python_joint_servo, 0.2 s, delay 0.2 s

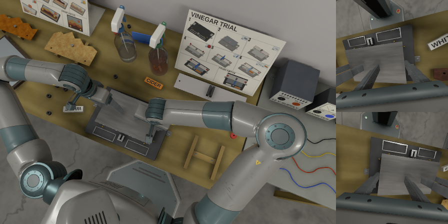R joints 125 17 -110 128 -71 51 -78, 400 36 71, 0 23 -97, 0 97 23, 91. L joints 96 60 -78 139 -73 85 -100, 401 212 71, 0 -24 -97, 0 97 -24, 91. Torso joints 596. Base. Camera 236 -123 974, 25 11 -96, 38 -92 0
right.servo_j([2.173, 0.296, -1.920, 2.240, -1.232, 0.888, -1.361])
right.gripper.move(0.091)
left.servo_j([1.675, 1.043, -1.359, 2.423, -1.271, 1.486, -1.737])
left.gripper.move(0.091)
torso.move(0.596)
base.move(0.000, 0.000, 0.000)

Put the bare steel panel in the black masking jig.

right.servo_j([2.151, 0.292, -1.932, 2.243, -1.272, 0.861, -1.351])
right.gripper.move(0.090)
left.servo_j([1.648, 1.048, -1.367, 2.438, -1.307, 1.458, -1.726])
left.gripper.move(0.090)
